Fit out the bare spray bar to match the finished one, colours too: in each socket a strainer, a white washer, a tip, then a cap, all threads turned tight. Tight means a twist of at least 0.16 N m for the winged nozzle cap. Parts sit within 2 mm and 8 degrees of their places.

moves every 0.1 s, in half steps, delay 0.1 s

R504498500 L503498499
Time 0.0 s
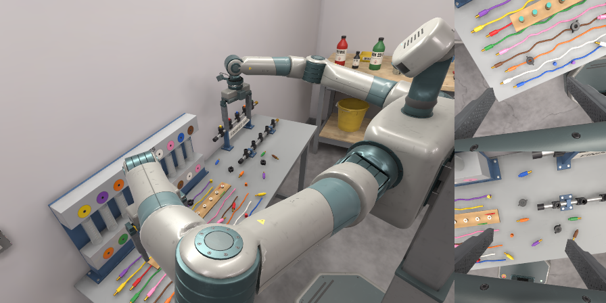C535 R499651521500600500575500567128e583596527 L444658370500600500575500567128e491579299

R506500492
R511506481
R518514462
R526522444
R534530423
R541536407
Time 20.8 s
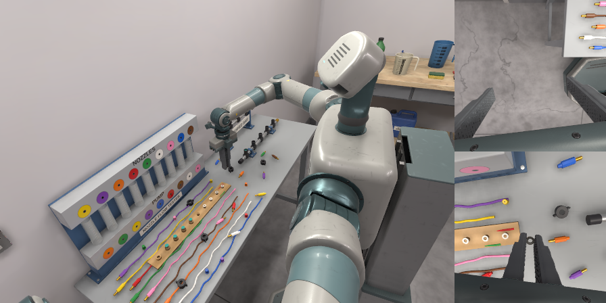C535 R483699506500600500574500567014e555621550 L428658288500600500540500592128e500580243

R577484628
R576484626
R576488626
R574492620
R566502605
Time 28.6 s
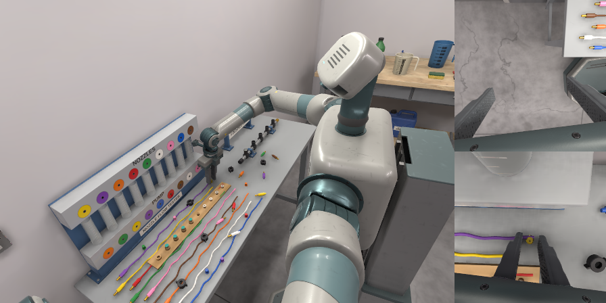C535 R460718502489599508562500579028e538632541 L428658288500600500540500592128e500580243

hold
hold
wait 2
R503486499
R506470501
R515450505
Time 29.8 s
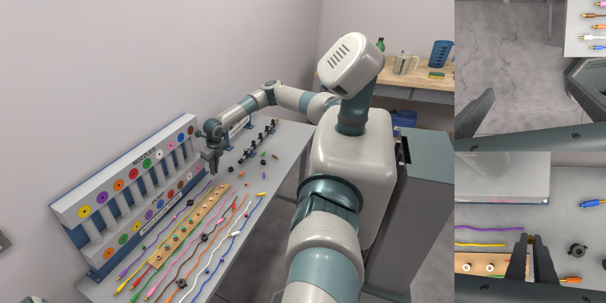C535 R468706508489599509564500577011e549624548 L428658288500600500540500592128e500580243

R601462600500512500500
R605468602500514500500
R605468602500514500500
R605470602501514498500
R603474601501512498500
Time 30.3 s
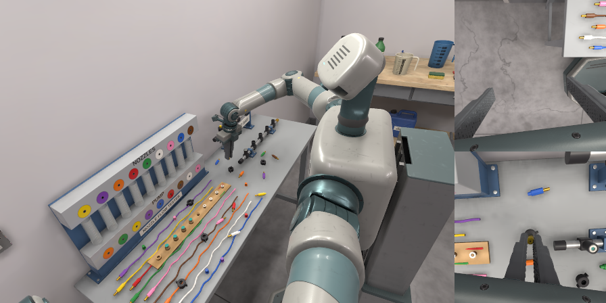C535 R488699528489599510570500572011e575619555 L428658288500600500540500592128e500580243

R599480596501510498500
R587490584500508500500e598480502
R570502568500506500500e578486499
R546514543
R527522523
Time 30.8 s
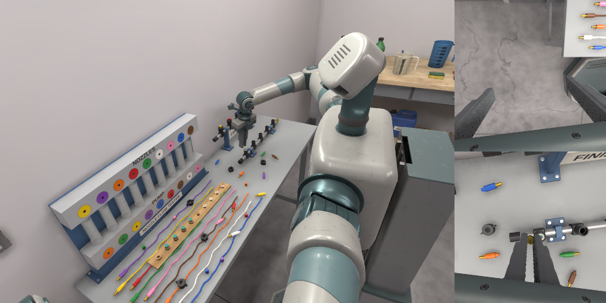C535 R505696545490599510574500567011e594616555 L428658288500600500540500592128e500580243

R511518510
hold
R502504501500502500500
hold
hold
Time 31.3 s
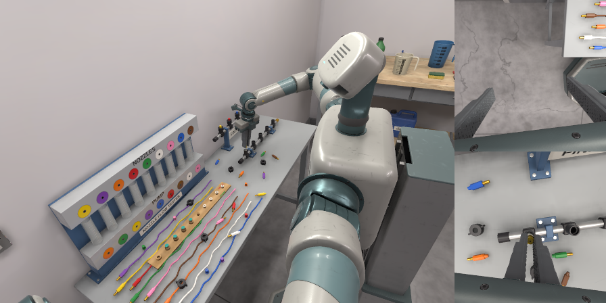C535 R506699546491599510574500567011e595616555 L428658288500600500540500592128e500580243

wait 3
R501498498
hold
hold
R501508498
R501516498
R503522499
R502522501
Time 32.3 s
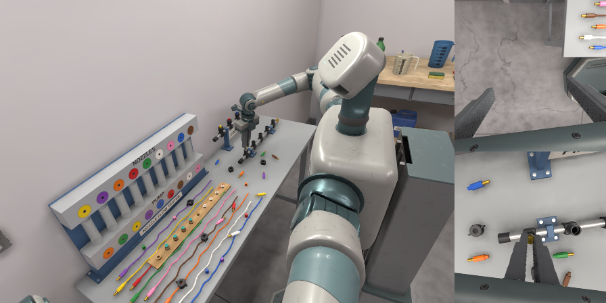C535 R506701546491599510575500566011e594617555 L428658288500600500540500592128e500580243

R502516501
hold
hold
hold
hold
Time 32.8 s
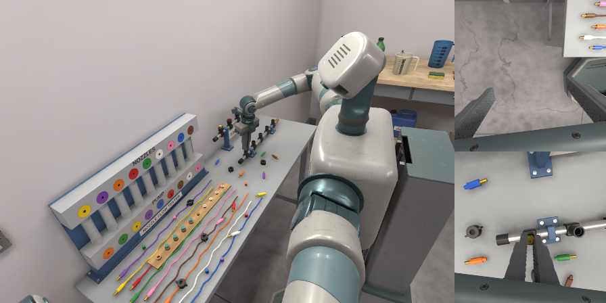C535 R506703546491599510575500566011e594618555 L428658288500600500540500592128e500580243

R503498499500500500512
hold
hold
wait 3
R502486501
R501472498
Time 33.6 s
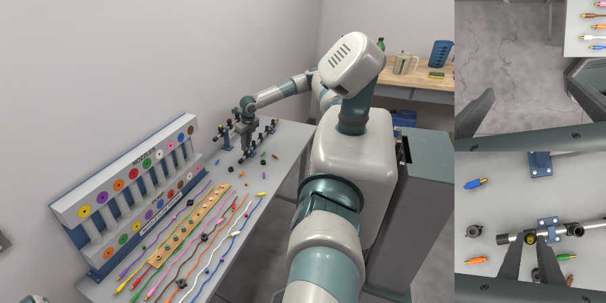C535 R506703546491599510575500566023e594617555 L428658288500600500540500592128e500580243

R496460485500498500500
R489458466
R478466434500494500500
R468478403498490499500
R457490379498486499500
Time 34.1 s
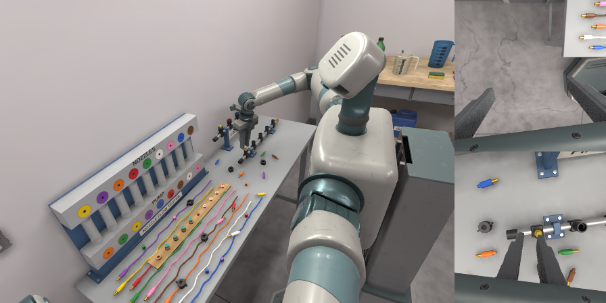C535 R503697538491599510573500568023e590616555 L428658288500600500540500592128e500580243

R454500366499484497503e396508496
R450504360499482497500
R451506358497480497500
R451506358496480498500
R451508358496478498503
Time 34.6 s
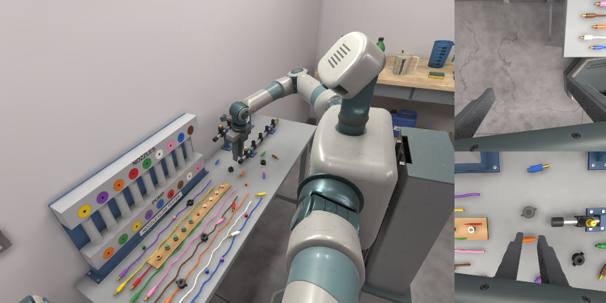C535 R493697511491599508564499577026e569619554 L428658288500600500540500592128e500580243

R451506358496476498500
R451506358496474498500e364516455
R451506358497474497500e362512447
R451508358497474497504
R451508358497474497500
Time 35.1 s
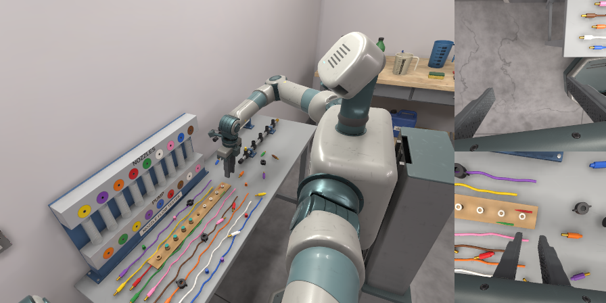C535 R483699484492600505551499586033e542622545 L428658288500600500540500592128e500580243

R451506358497472497503
R451506358496472498500
R451506358496472498500
R451506358497472497500
R451506358497472497504
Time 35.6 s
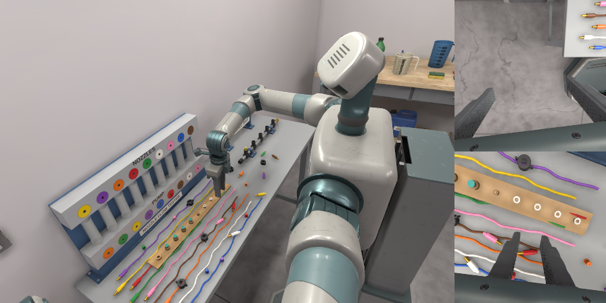C535 R473700459494600503535499594036e522625533 L428658288500600500540500592128e500580243

R451506358499472497500
R452506356499472497500
R451506358499472497500
R453506359499474497503
R453506359498474499500
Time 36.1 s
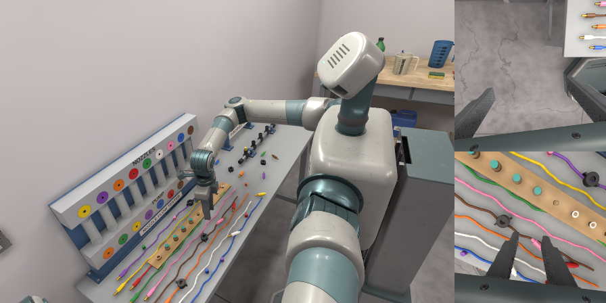C535 R463702431497600502517499599043e501628510 L428658288500600500540500592128e500580243

R453506359498476499500
R451506358498476499500
R451506358499476497503
R451506358498478499500
R451506358498480499500
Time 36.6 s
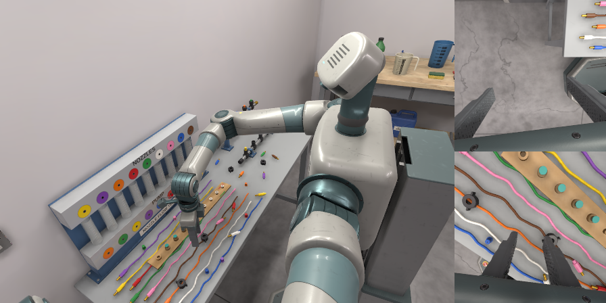C535 R453704403499600501500499600046e487629484 L428658288500600500540500592128e500579244

R452512361498482499500
R454518366498484499500
R461530389500486500500
R471540416499490502500
R483542450499494502500
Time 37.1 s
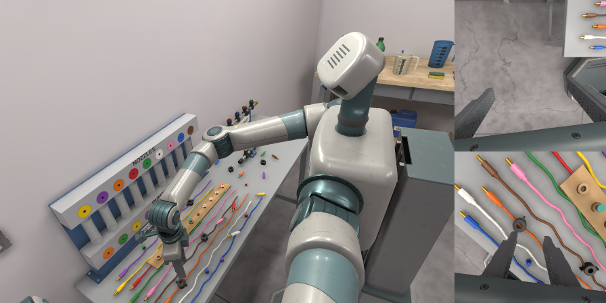C535 R444707377501600501489499599046e482631455 L428658288500600500540500592128e500579244

R491538476
R499524493499498502500
hold
hold
R503500499
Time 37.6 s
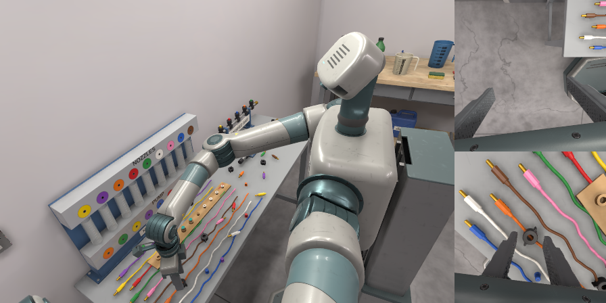C535 R442713373500600500487500599046e482634447 L428658288500600500540500592128e500579244

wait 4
R503496503
hold
hold
hold
R504506502
R504514502
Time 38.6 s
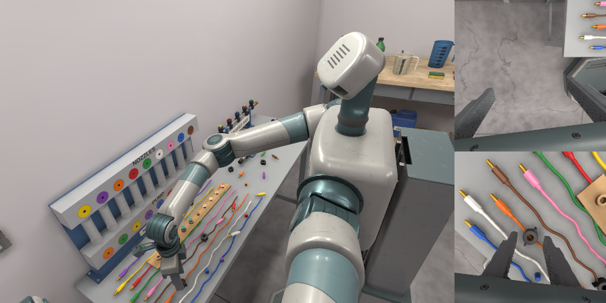C535 R442714373500600500486500599046e482634447 L428658288500600500540500592128e500579244

R504520502
R504522502
R504522502
R504520502
hold
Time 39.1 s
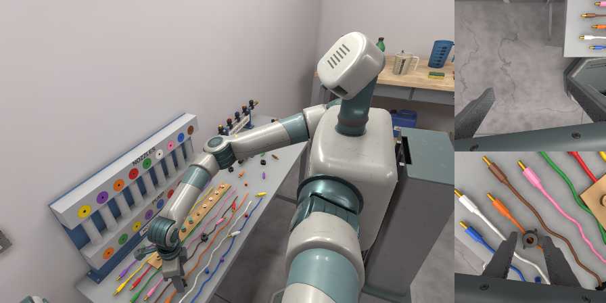C535 R442718373500600500486500599046e483637447 L428658288500600500540500592128e500579244

hold
hold
R502498501500500500472
hold
hold
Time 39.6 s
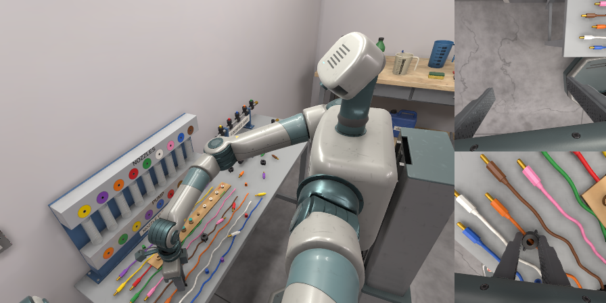C535 R442719373500600500486500599028e483637447 L428658288500600500540500592128e500579244

hold
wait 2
R504484502
R505468503
R507448514500502500500
R513434530500504500500
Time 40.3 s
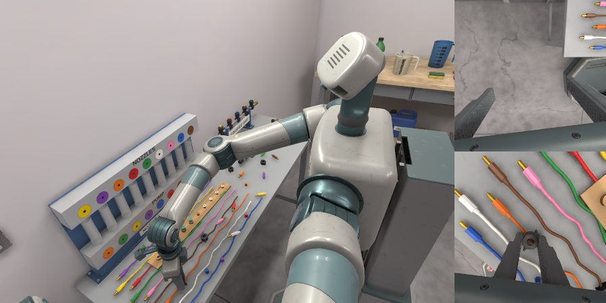C535 R442715373500600500487500599028e482635448 L428658288500600500540500592128e500579244

R524432562500512500500
R537438592500518500500
R546456619500526500500
R552470634499530497500
R556480641499534497500
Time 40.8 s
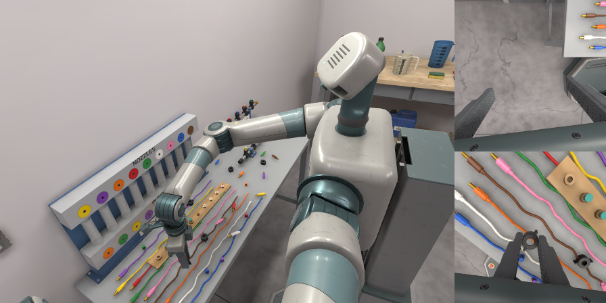C535 R448705390499600500499500600028e483629468 L428658288500600500540500592128e500579244

R555484642501536498500e539500639
R555486642501540498500e547502636
R555486642501542498500e555504634
R557488643501546498500e562500632
R557488643501546498500
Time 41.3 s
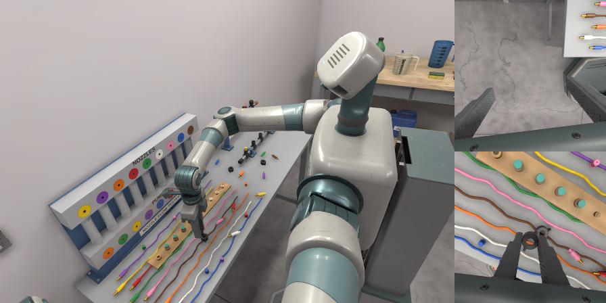C535 R457703415500600500522500597028e490629491 L428658288500600500540500592128e500579243

R557488643501548498500
R555486642501550498500
R555486642501552498500
R555486642500552500500
R555488642500552500500
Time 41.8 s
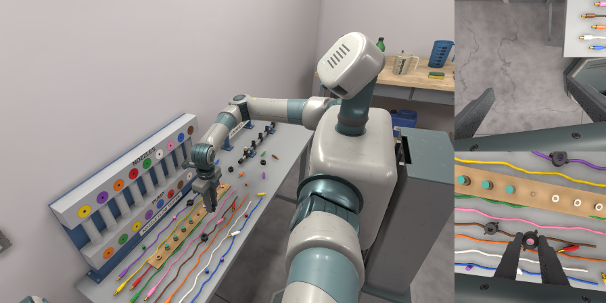C535 R469700446500600500556500583028e509628521 L428658288500600500540500592128e500580243

R556488641500552500500
R556488641501552498500
R556486641501552498500
R555486642501552498500
R555488642503552499500
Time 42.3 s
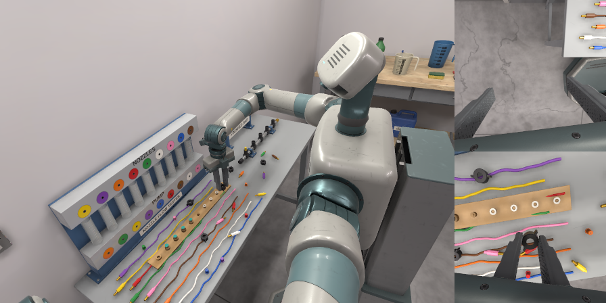C535 R478698470500600499579500561028e528626536 L428658288500600500540500592128e500580243

R555488642502552501500e628478566
R555488642502550501500
R556486641500548500500
R554486640500546500500
R553486642500544500500
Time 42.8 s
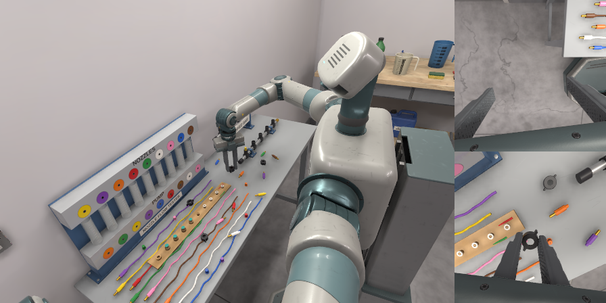C535 R490696501500600500596500528028e558622551 L428658288500600500540500592128e500580243

R555488642500542500500
R555488642501540498500
R556488641501538498500e603480515
R554490640503536499500e592478510
R553494637502532501500
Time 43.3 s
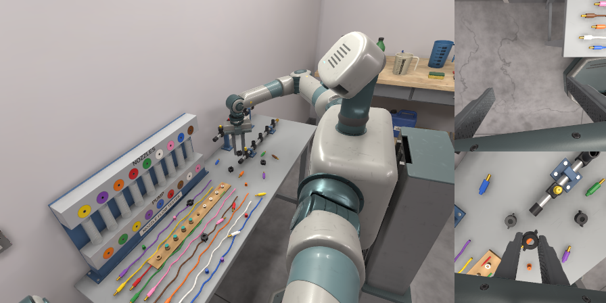C535 R499694526501600499600499503028e576620555 L428658288500600500540500592128e500580243

R546502619502526501500
R538514595502520501500
R524522562
R514526535
R507520514
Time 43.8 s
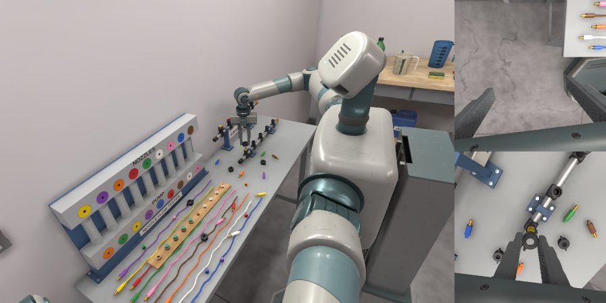C535 R506696546500600500599500488028e590618555 L428658288500600500540500592128e500580243

R505510504500502500500
hold
R503500499
hold
hold
hold
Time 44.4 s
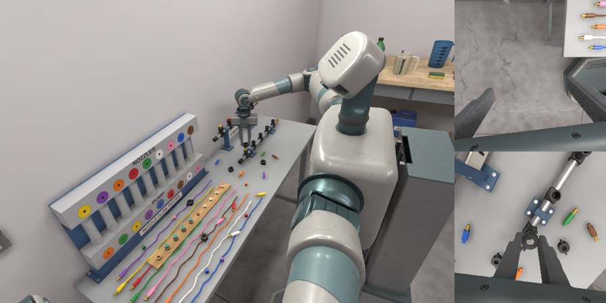C535 R507698546500600500599500487028e591618555 L428658288500600500540500592128e500580243

hold
R501498498
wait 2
R501508498
R501516498
R501524498
R502526501
R502528501
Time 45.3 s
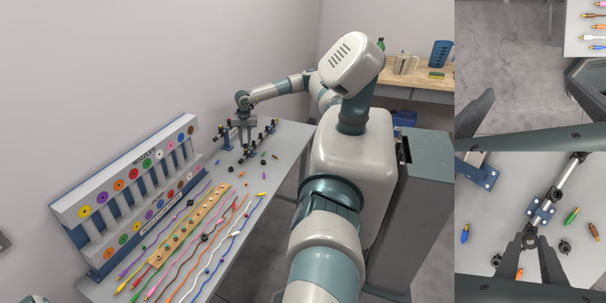C535 R506700546500600500599500487028e590619555 L428658288500600500540500592128e500580243

R503528499
R503524499
R501518498
R501512498
hold
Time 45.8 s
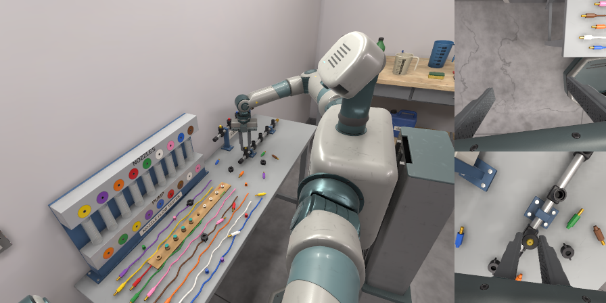C535 R506705546500600500599500487028e589621555 L428658288500600500540500592128e500580243

hold
hold
R503502499500526500500
R503502499500558500500
R503502499500596500500
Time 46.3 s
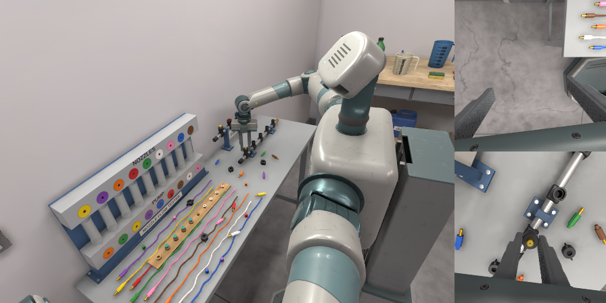C535 R506706546500600500597500476028e589621555 L428658288500600500540500592128e500580243

R503502499500622500500e496498500
R503502499500640500500
R503502499500648500500
R503502499500652500500
R503502499500654500500
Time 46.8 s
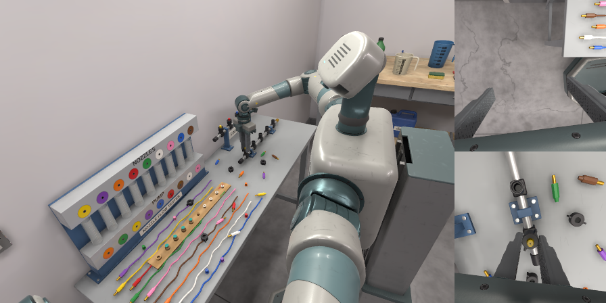C535 R506706546500600500543500409027e589621555 L428658288500600500540500592128e500580243

R503502499500654500500
R503502499500654500500
R503502499500654500500e500502500
R503502497500654500500
R503502497500654500500
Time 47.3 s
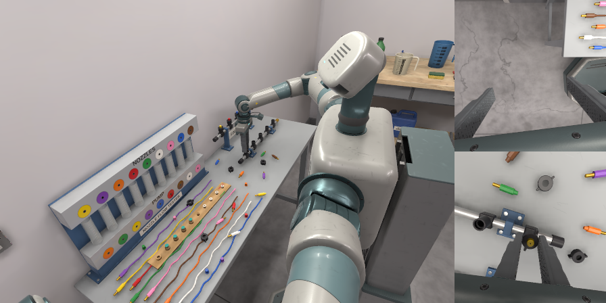C535 R506706546500600500444500417027e590622555 L428658288500600500540500592128e500580243

R503502497500654500500
R502502496500654500500
R502502496500654500500e496502500
R502502496500654500500
R502502496499654502500
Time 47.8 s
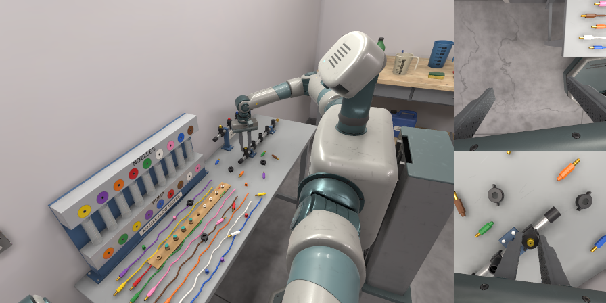C535 R506706547500600501400500505027e590623555 L428658288500600500540500592128e500580243

R502502496499654502500
R502502496499650502500
R502502496499636502500
R502502496499612502500e496498500
R501502498499576502500
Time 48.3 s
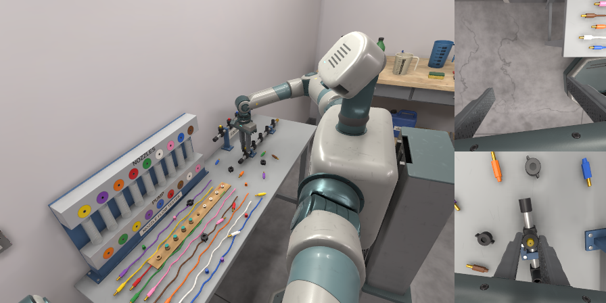C535 R506706546500600501440500580027e590624555 L428658288500600500540500592128e500580243

hold
hold
hold
hold
hold
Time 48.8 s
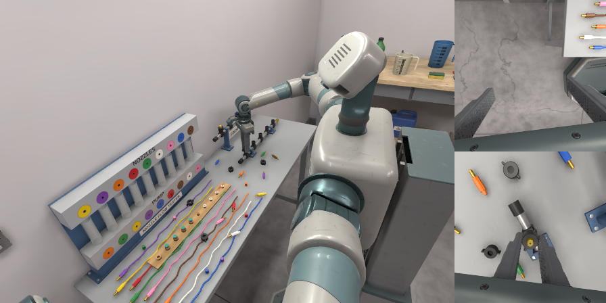C535 R506706546500600501462500592027e590623555 L428658288500600500540500592128e499580243

R499500497500502500524
hold
R501500498
hold
R504498500499496502500
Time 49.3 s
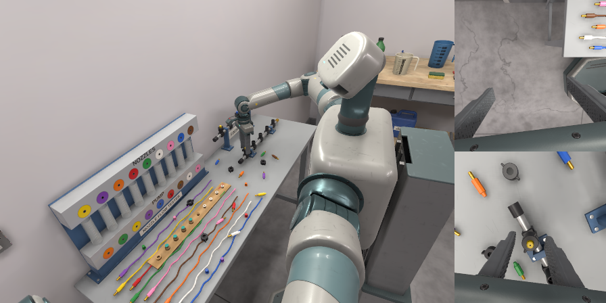C535 R506706546500600501463500593051e589623555 L428658288500600500540500592128e500580243

R504498500499474502500
R502498501500444500500
R500498500500410500500
R500498500500384500500
R503498499500366500500
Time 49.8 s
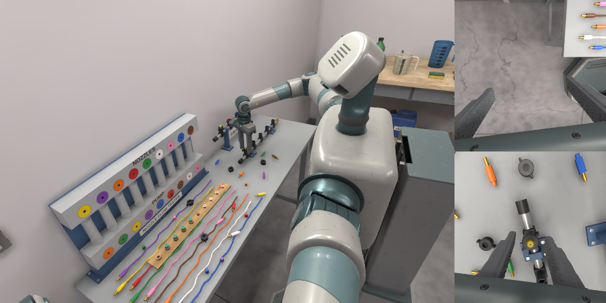C535 R506706546500600500436500577051e590623555 L428658288500600500540500592128e500580243

R503498499500358500500
R503498499500354500500
R503500499500354500500e497494501
R500500500500354500500
R500498500500354500500
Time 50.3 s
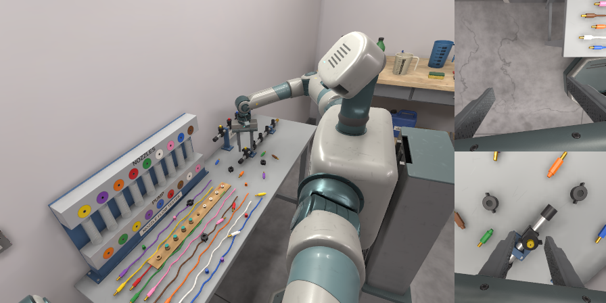C535 R506706546500600500402500482051e590623555 L428658288500600500540500592128e500580243

R503498499500354500500
R503498499500354500500
R503498499499354502500
R502498501499354502500e496496500
R502498501500354500500
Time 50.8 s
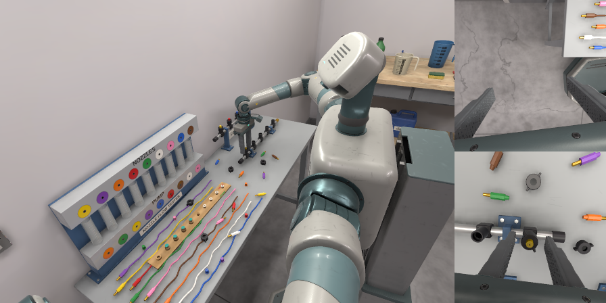C535 R506706546500600500461500408051e590622555 L428658288500600500540500592128e500580243

R502498501500354500500
R503500499500354500500
R503500499500354500500e497492501
R503500499500354500500
R502498501500354500500
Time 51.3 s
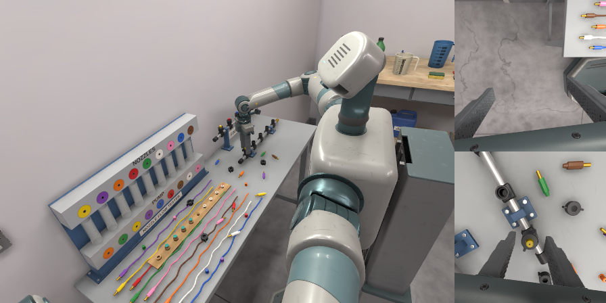C535 R506706546500600500555500416051e589621555 L428658288500600500540500592128e500580243

R502498501500354500500
R502498501500352500500
R503498499500352500500
R503500499500354500500
R503500499500354500500e497494501
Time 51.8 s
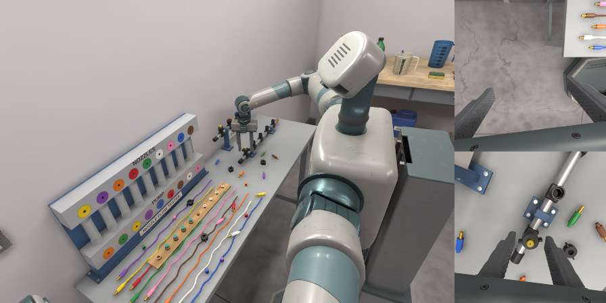C535 R506706546500600500600500491051e589621555 L428658288500600500540500592128e500580243

R502498501500354500500
R502498501500354500500
R502498501500356500500
R501498498500366500500
R501498498500382500500
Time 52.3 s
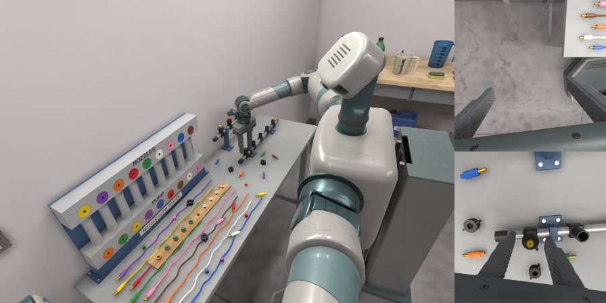C535 R506706546500600500556500583051e589620555 L428658288500600500540500592128e500580243

R501498498500408500500
R502498501500432500500
R502500501500458500500
hold
hold
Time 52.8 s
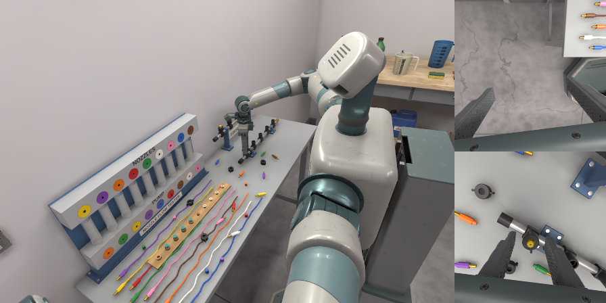C535 R506706546500600500515500599051e589621555 L428658288500600500540500592128e500580243

R503498499500498500467
hold
hold
hold
R503498499500504500500e497492501
R503498499500526500500
